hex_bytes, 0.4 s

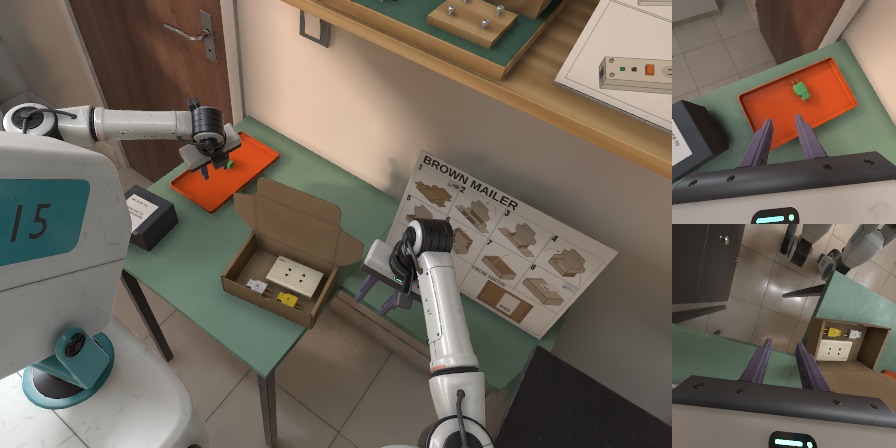R 148 819 444, -19 98 8, -90 -21 39, 44. L -232 860 824, -13 90 41, 79 -16 59, 42. Base. Camera 955, 7 79 61, 100 -9 0

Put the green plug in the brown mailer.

800800800800800800A7FA39A669E79467D24BAACE800800800
